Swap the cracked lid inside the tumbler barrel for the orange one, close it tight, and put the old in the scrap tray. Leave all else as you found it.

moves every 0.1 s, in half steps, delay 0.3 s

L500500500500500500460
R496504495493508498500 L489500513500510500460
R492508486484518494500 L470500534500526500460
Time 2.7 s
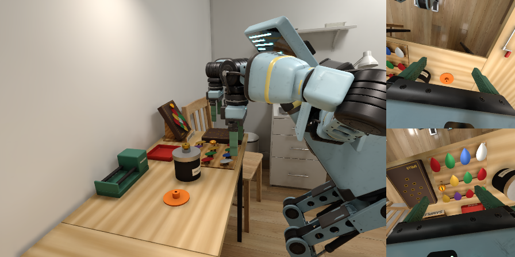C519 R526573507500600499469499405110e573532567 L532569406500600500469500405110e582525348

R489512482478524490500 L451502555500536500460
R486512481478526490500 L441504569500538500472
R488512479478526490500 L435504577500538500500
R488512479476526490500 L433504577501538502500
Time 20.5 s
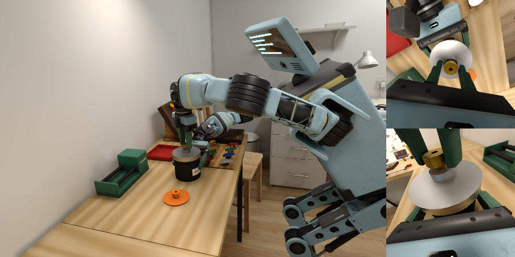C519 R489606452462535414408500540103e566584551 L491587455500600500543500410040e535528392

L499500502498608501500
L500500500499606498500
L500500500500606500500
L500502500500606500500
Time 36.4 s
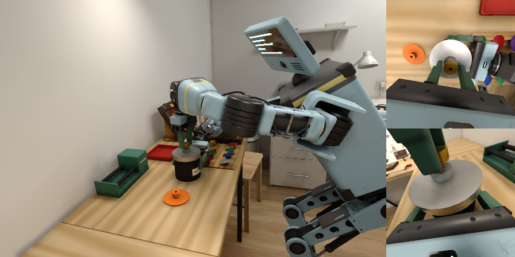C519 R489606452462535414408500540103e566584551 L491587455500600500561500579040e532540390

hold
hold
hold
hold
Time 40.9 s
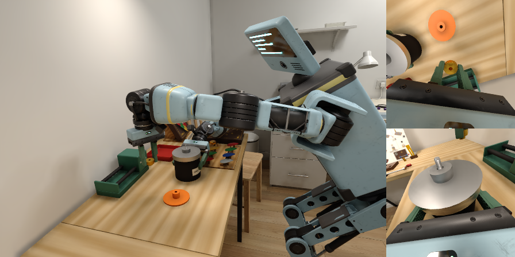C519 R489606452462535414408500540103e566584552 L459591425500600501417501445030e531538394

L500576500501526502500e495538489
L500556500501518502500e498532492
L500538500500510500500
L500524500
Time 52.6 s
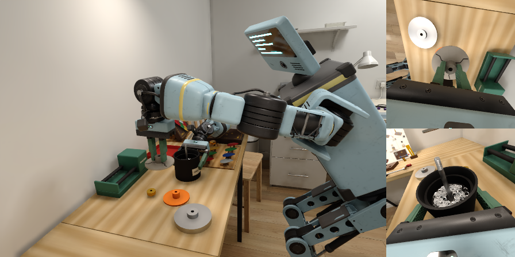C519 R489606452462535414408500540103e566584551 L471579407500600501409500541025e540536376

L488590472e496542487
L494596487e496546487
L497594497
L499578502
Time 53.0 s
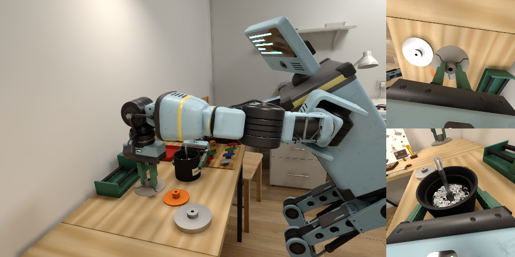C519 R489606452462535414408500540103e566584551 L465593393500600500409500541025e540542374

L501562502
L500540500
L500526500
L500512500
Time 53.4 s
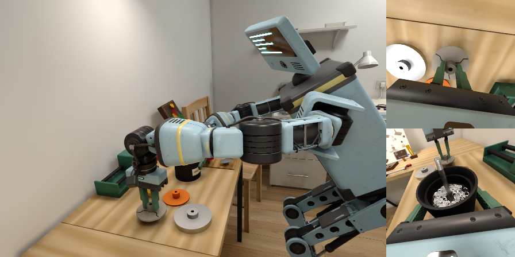C519 R489606452462535414408500540103e566584551 L465611393500600500409500541025e539550372

L500506500500500500520
hold
hold
hold
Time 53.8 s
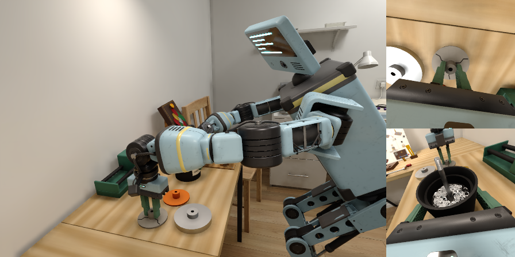C519 R489606452462535414408500540103e566584551 L465617393500600500409500541025e539553372

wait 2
L501474504
L505446509
L518434528
L533440549
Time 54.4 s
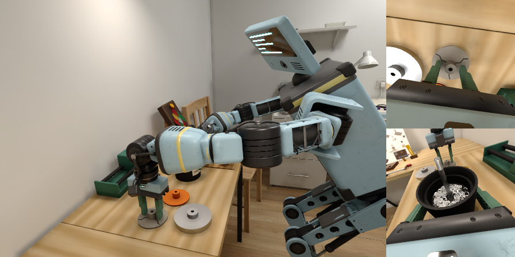C519 R489606452462535414408500540103e566584551 L465617393500600500409500541045e539553372

L544460566499498498500
L551484577
L552502581
L546514572e500504500
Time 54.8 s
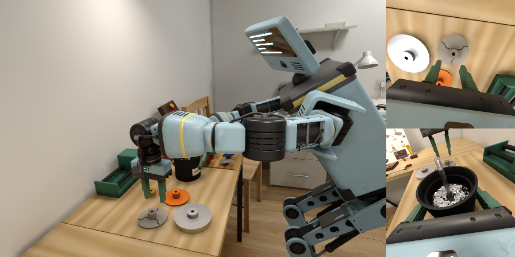C519 R489606452462535414408500540103e566584551 L469604399499600500409499541045e541547370

L527530542
L508540514
L501528502
hold
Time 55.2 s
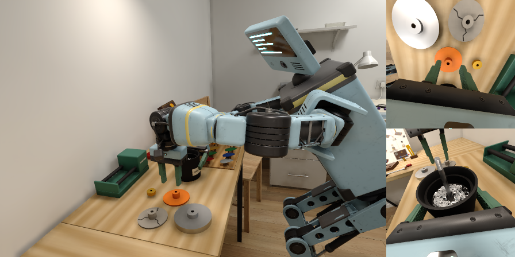C519 R489606452462535414408500540103e566584551 L480603415500600500408500540045e542546369

hold
hold
L499518498
L501536498
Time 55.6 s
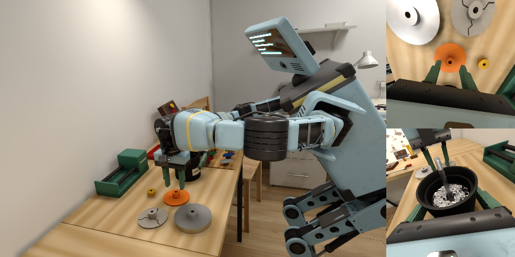C519 R489606452462535414408500540103e566584552 L481609417500600500408500540045e541547369

L502538499
L500528500
L500518500
L500510500
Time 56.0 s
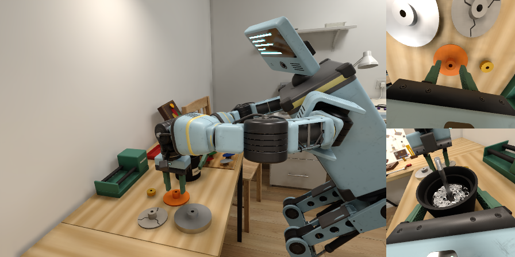C519 R489606452462535414408500540103e566584552 L482614417501600500408501540045e541549369

hold
hold
L500500500501502502460
L500500500501502502460
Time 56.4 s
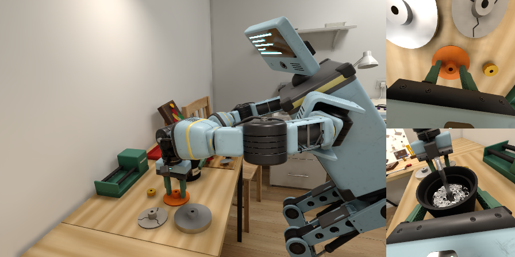C519 R489606452462535414408500540103e566584552 L482617417501600500408500540045e541550369

L500500500500500500462
hold
hold
hold
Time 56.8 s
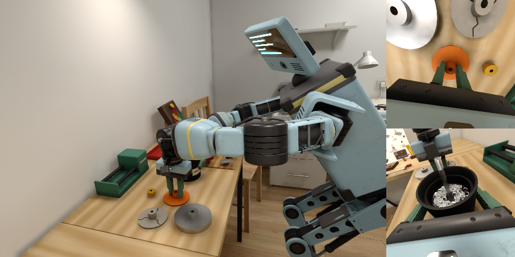C519 R489606452462535414408500540103e566584552 L482617417500600500409499541025e541550369

L500474500
L500446500
L498424501
L498412501e503476503
L502406508
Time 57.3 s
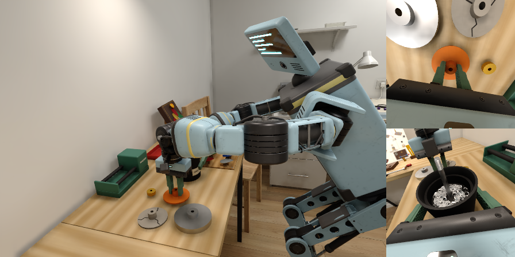C519 R489606452462535414408500540103e566584552 L482613417500600500409500541025e541549369

L505408517
L508416535
L511426553
L516446570
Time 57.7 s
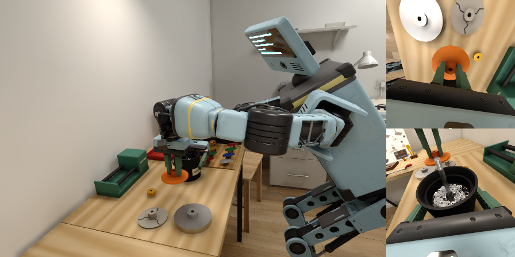C519 R489606452462535414408500540103e566584552 L482594418500600500409500541025e542544369

L518464584
L519478590e477482550
L520486592e477486552
L521494588e480484554
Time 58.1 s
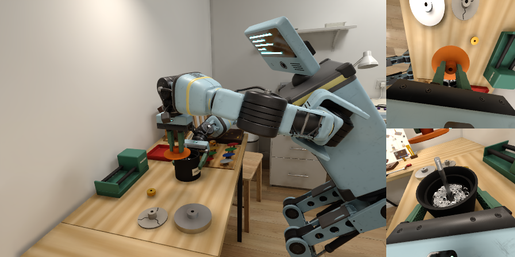C519 R489606452462535414408500540103e566584551 L485579431500600500409500541025e540535376

L519502580500500500500e483490549
L510520549
L502536516
L500528500
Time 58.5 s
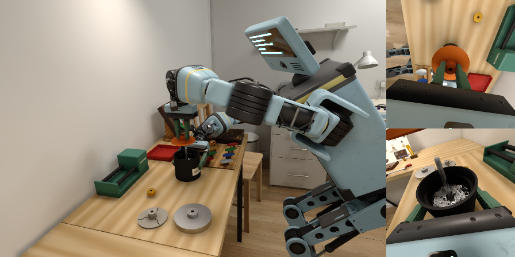C519 R489606452462535414408500540103e566584551 L489576451500600500409500541025e536531388

hold
L500502500
hold
hold
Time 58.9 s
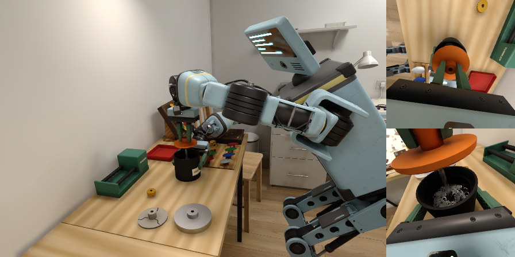C519 R489606452462535414408500540103e566584551 L490582455500600500409500541025e534532391

hold
L500502500
L500506500
L499508498
L499510498
L500510500
L498510501
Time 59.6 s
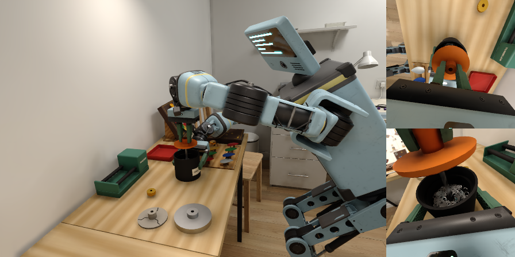C519 R489606452462535414408500540103e566584551 L491583455500600500409500541025e534533391

L498508501
L500510500
L500510500
L500510500
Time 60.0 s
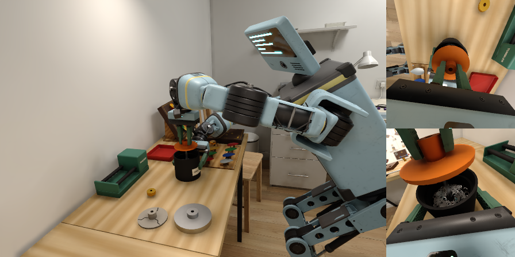C519 R489606452462535414408500540103e566584551 L490585455500600500409500541025e533534391

L500510500
L500510500
L500508500
L498506501
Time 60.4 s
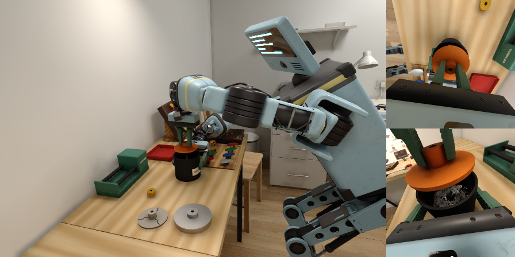C519 R489606452462535414408500540103e566584551 L491587455500600500409500541025e533534390

L498504501
L500504500
hold
hold
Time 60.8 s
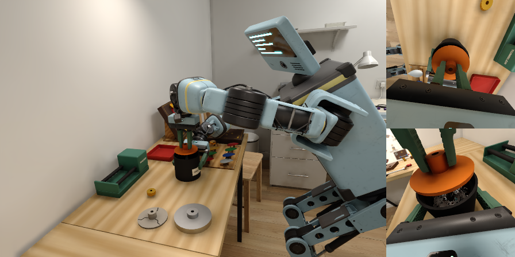C519 R489606452462535414408500540103e566584551 L490589455500600500409500541025e533535390

L500502500
L501498502
L501496502
hold
L500502500
L500506500
hold
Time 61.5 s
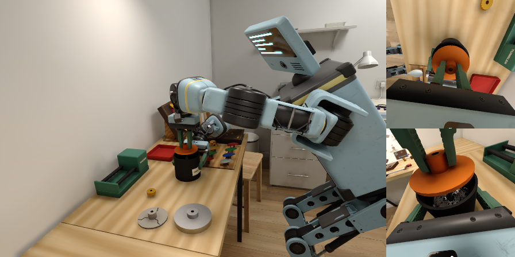C519 R489606452462535414408500540103e566584551 L491588455500600500409500541025e533535390

hold
hold
L500510500
L500522500
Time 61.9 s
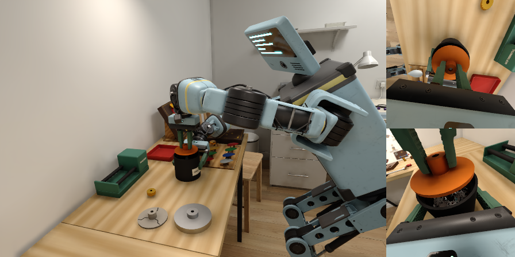C519 R489606452462535414408500540103e566584551 L491589455500600500409500541025e533535390

L500526500
L498524501
L498524501
L500522500
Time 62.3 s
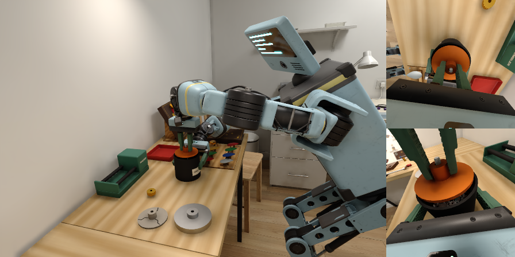C519 R489606452462535414408500540103e566584551 L491592455500600500409500541025e533536390

L500516500
L500510500500500500520
hold
hold
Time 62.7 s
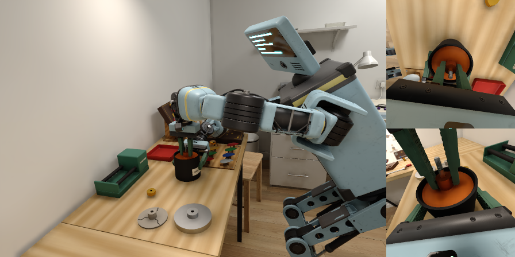C519 R489606452462535414408500540103e566584551 L491597455500600500409500541025e532538390

hold
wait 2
L500476500
L500450500e504486501
L499436498e506482500
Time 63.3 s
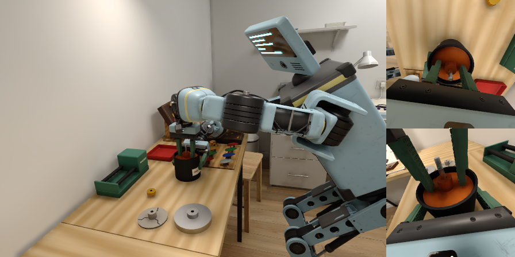C519 R489606452462535414408500540103e566584551 L491598455500600500409500541045e532538390

L501440487500500500509
L503456460
L505478430
L506494411
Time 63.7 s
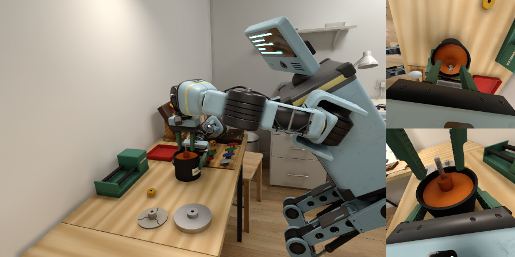C519 R489606452462535414408500540103e566584551 L491589455500600500409500541045e533536390

L507504402
L509510400
L509508400e539530433
L509508400
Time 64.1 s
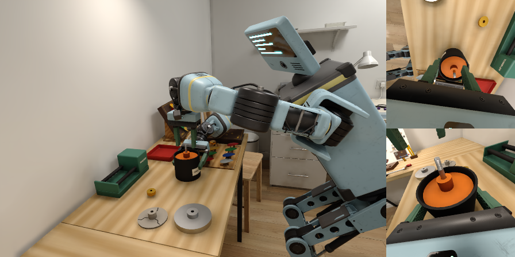C519 R489606452462535414408500540103e566584551 L492583441500600500409500541054e538534380

L509508400
L509508400
L507510402
L509522406
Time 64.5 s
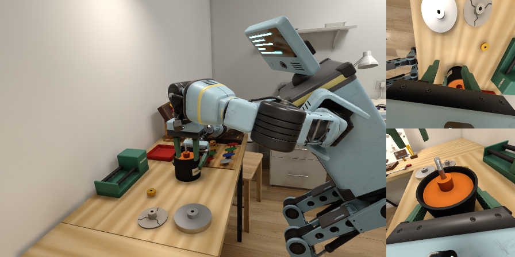C519 R489606452462535414408500540103e566584551 L493584419500600500409500541054e547540364

L507536415
L503562445499500498500
L502582477
L500578494
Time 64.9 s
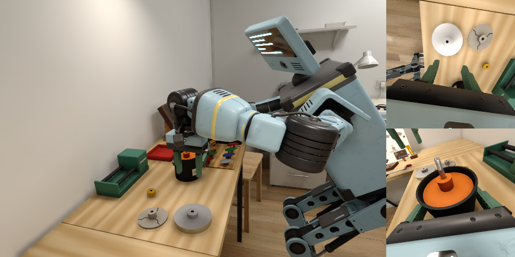C519 R489606452462535414408500540103e566584551 L495587397500600500409499541054e558547353

L499556498
L498528501
hold
L501500502
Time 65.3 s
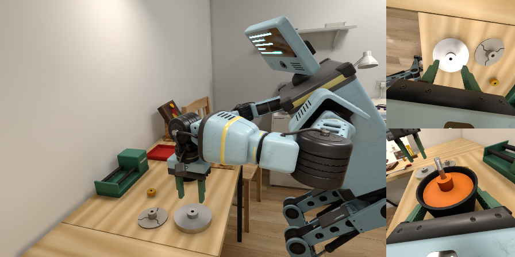C519 R489606452462535414408500540103e566584551 L496603389501600500409500541054e562552349

hold
L500502500
L498518501
L500534500
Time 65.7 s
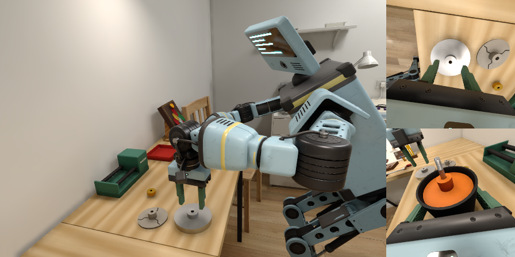C519 R489606452462535414408500540103e566584551 L496606389500600500409500541054e562553349

L500534500e499512498
L500528500e501514498
L500518500
L500508500
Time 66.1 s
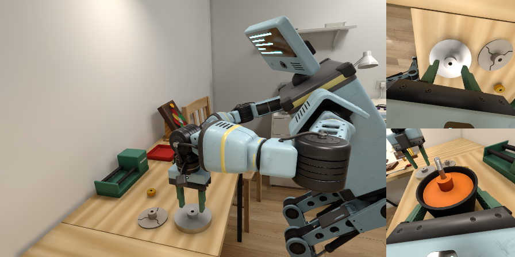C519 R489606452462535414408500540103e566584551 L496610389500600500409500541054e562554349

hold
L500502500
L500502500500500500460
L498500501500500500460
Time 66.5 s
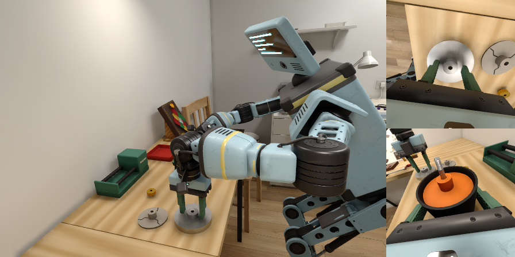C519 R489606452462535414408500540103e566584552 L496614389500600500409500541054e562556349

L498500501500500500460
L500500500500500500466
hold
hold
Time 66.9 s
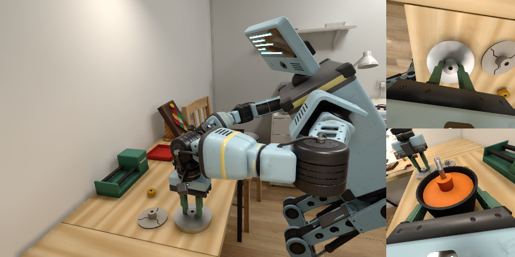C519 R489606452462535414408500540103e566584552 L496614389500600500409500541033e562556349

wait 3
L500470500
L501436502
L500412506
L499400511
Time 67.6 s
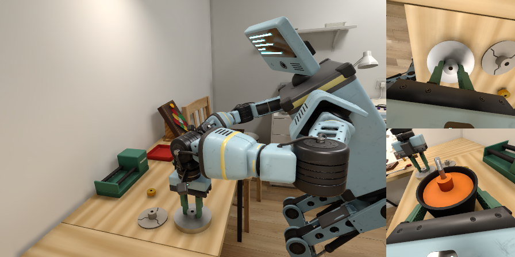C519 R489606452462535414408500540103e566584552 L496614389501600500409501541033e562556349

L496400528
L496410551
L494430574e464462535
L492452590e458466543
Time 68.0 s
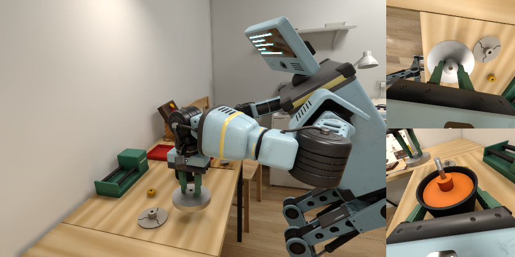C519 R489606452462535414408500540103e566584552 L496594391500600500409500540033e561551350

L489472601500500500500e456466550
L488484605e454468557
L488490605
L490492605
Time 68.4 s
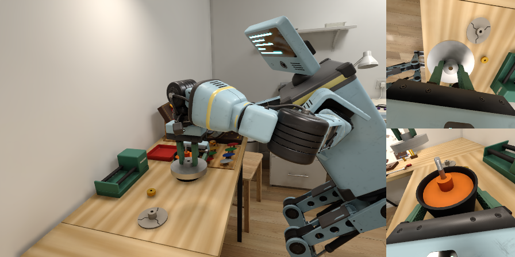C519 R489606452462535414408500540103e566584551 L495580408500600500409500541033e553543358

L491492607
L491490607
L490492605501500502500e464484577
L492500596
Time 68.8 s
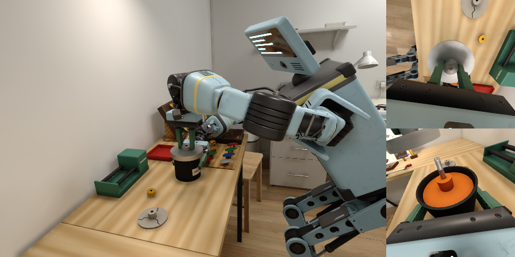C519 R489606452462535414408500540103e566584551 L492578432500600500409500541033e543535372

L494522560
L496538524
L499530502
L500512500
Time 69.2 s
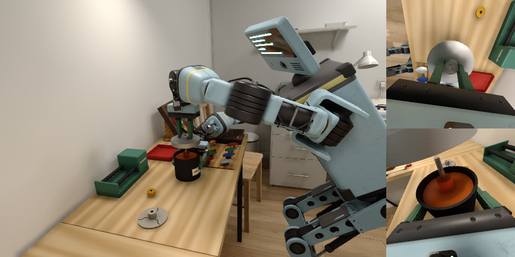C519 R489606452462535414408500540103e566584551 L491578454500600500409500541033e535531389

hold
hold
hold
L499502498
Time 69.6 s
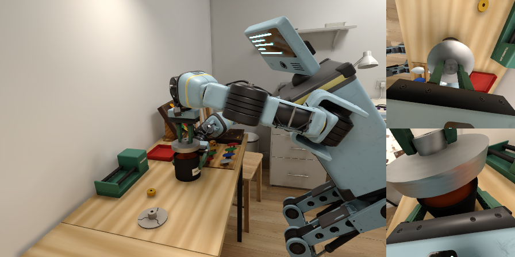C519 R489606452462535414408500540103e566584551 L491583455500600500409500540033e534533391

L499504498
L499508498
L498510501
L498510501
L500508500
L500508500
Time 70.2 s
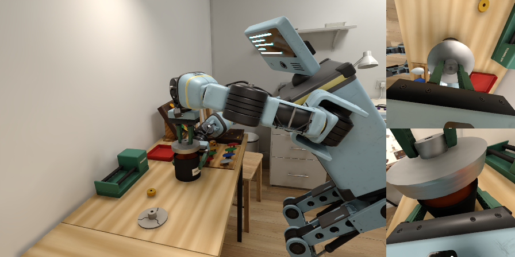C519 R489606452462535414408500540103e566584551 L491584455500600500409500540033e534533390

L500508500
L500508500
L500508500
L500508500
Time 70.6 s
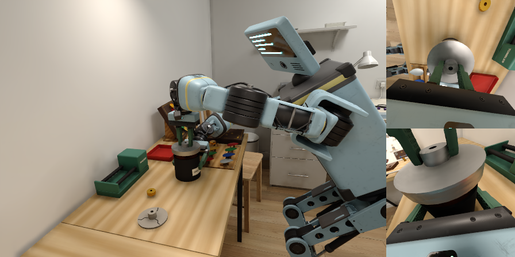C519 R489606452462535414408500540103e566584551 L491586455500600500409500540033e533534390

L500508500
L500506500
hold
hold
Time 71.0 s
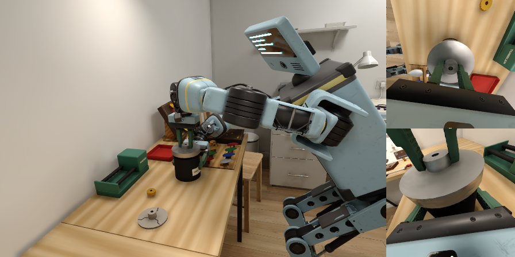C519 R489606452462535414408500540103e566584551 L491588455500600500409500540033e533535390

L500500500
L500496500
L501496502
L501498502
L500502500
L500504500
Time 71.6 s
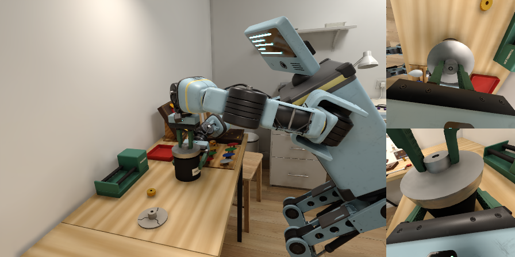C519 R489606452462535414408500540103e566584551 L491588455500600500409500540033e533535390

L500504500
hold
hold
hold
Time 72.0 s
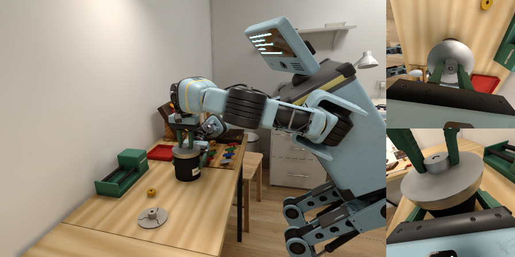C519 R489606452462535414408500540103e566584551 L491589455500600500409500540033e533535390

L500510500
L500520500
L498518499
L498512499500500500521
L500506500
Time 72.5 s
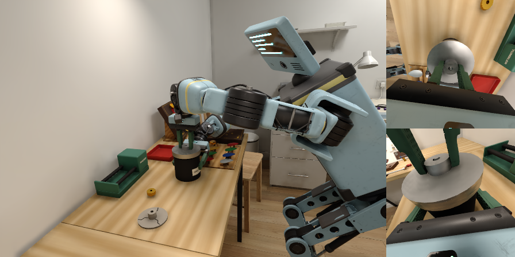C519 R489606452462535414408500540103e566584551 L491590455500600500409500540033e533535390

hold
hold
hold
hold
